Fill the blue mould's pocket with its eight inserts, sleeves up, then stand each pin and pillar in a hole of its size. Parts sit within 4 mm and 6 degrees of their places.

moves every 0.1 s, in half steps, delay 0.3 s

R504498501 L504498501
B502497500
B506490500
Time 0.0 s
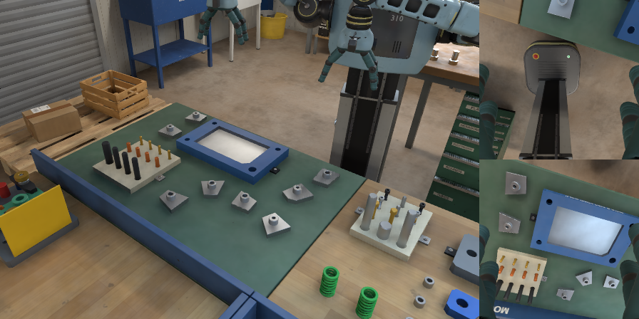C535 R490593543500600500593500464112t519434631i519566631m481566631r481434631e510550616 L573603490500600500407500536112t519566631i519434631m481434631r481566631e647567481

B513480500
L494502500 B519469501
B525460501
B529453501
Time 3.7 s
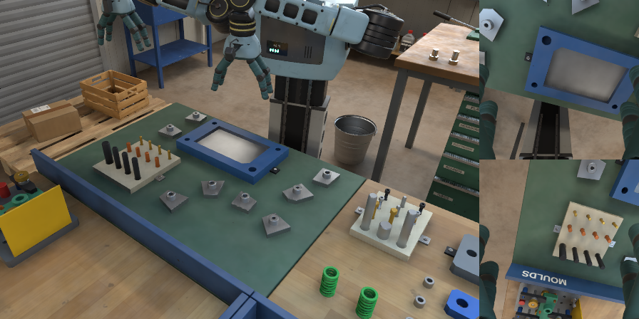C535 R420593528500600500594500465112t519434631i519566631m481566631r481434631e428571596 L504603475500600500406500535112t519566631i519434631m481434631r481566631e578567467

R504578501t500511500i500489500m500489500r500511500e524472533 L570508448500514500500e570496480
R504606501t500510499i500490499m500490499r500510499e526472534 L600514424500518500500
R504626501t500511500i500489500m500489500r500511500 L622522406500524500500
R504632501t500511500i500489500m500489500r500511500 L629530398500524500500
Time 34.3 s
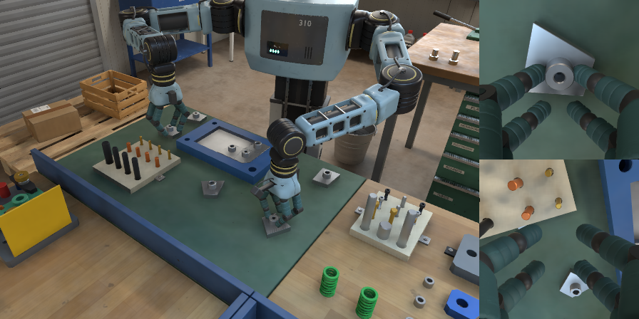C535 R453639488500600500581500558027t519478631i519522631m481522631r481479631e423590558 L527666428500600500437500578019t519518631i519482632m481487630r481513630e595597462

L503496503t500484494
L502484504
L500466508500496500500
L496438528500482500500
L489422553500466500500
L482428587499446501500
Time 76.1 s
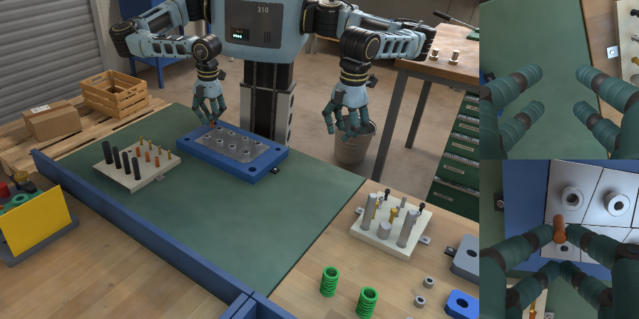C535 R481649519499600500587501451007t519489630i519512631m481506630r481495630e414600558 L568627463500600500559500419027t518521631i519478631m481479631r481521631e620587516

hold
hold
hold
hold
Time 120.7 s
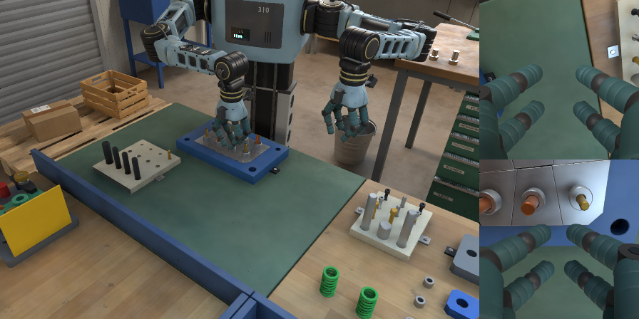C535 R494650487500600500579500439012t519486631i519514631m481513631r481487630e442597541 L567627463500600500559500419027t518521631i519478631m481479631r481521631e620587516

R346502508
R360508507
R394530506
R432552506
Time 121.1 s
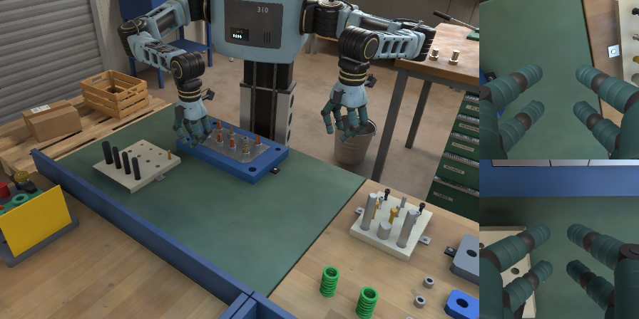C535 R466650488501600500579499439013t519485631i519515631m481514631r481486630e423597549 L567627463500600500559500419027t518521631i519478631m481479631r481521631e620587516

R466560504
R489552503
R497532503
hold
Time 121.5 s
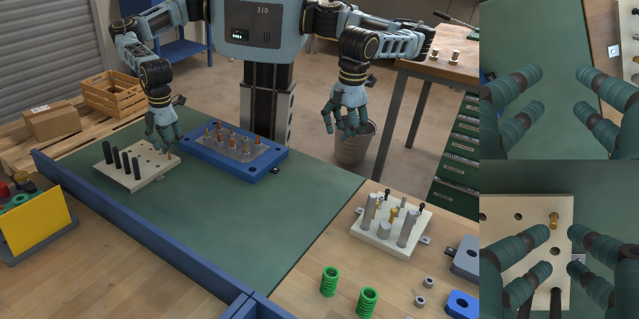C535 R449656488501600500579499439014t519485631i519515631m481515631r481486630e415598557 L567627463500600500559500419027t518521631i519478631m481479631r481521631e620587516

hold
hold
hold
hold
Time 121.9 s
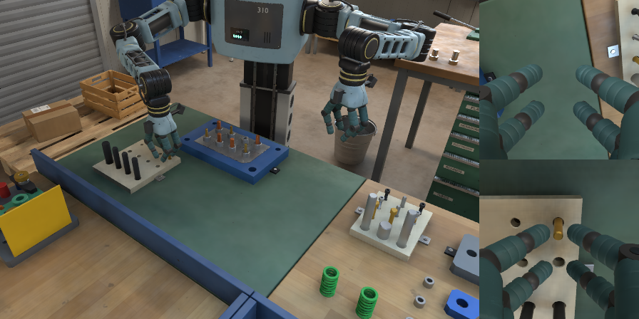C535 R448662488500600500579500439014t519485631i519515631m481515631r481486630e415601557 L567627463500600500559500419027t518521631i519478631m481479631r481521631e620587516

hold
Rt500501500i500498500m500498500r500501500
Rt500504500i500495500m500496500r500503500
Rm500496500
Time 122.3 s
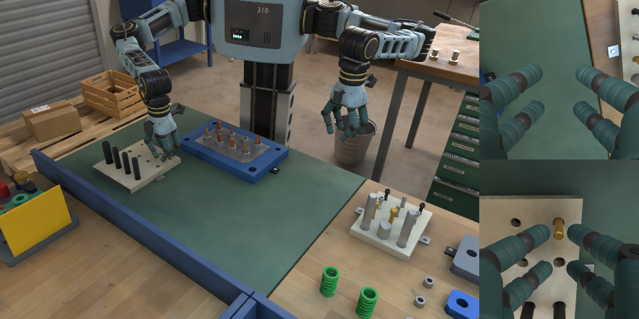C535 R448662488500600500579500439014t519485631i519515631m481515631r481486630e415601558 L567627463500600500559500419027t518521631i519478631m481479631r481521631e620587516

Rt500504500i500495500m500496500r500503501
Rt500504500i500495500m500496500r500503501
Rt500499500i500500499m500496500r500504500
Ri500500499m500496500r500505500
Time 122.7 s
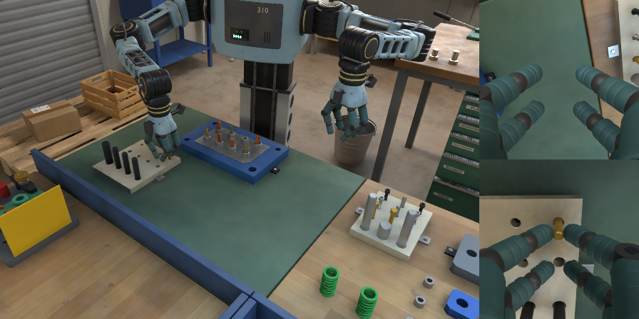C535 R448662488500600500579500439007t519488631i519511631m481511631r481488630e415601557 L567627463500600500559500419027t518521631i519478631m481479631r481521631e620587516

Rm500496500r500505500
Rt500501500i500498500m500499500r500501500
Rt500505499i500493498m500495498r500505498
Rt500508497i500488496m500490495r500509495
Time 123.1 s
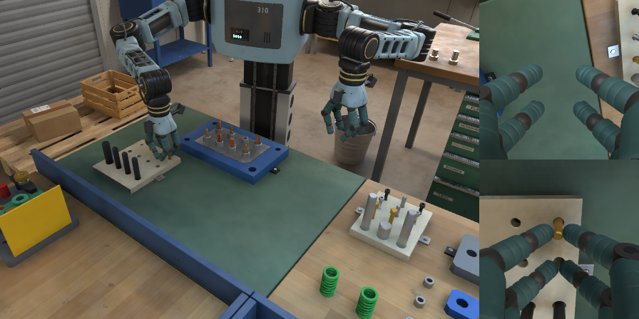C535 R448662488500600500579500439007t519487631i519511631m481507631r481492631e415601557 L567627463500600500559500419027t518521631i519478631m481479631r481521631e620587516

Rt500509496i500487494m500488494r500512494
hold
R500490503t500508497i500487494
R500478503
R500452503t500506498i500490496m500492496r500508496
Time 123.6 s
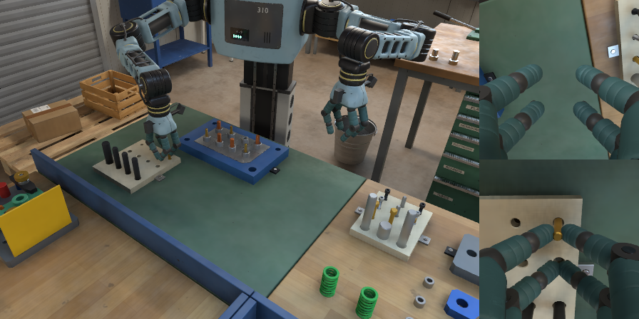C535 R448662488500600500579500439003t519489631i519509631m481506630r481494630e415601557 L567627463500600500559500419027t518521631i519478631m481479631r481521631e620587516

R503426503t500504499i500494498m500496498r500504498
R522414509500504500500
R545418517500506500500i500493497m500495498r500505498e504468490
R576440527500510500500t500505498i500491496m500493497r500507497e512476484
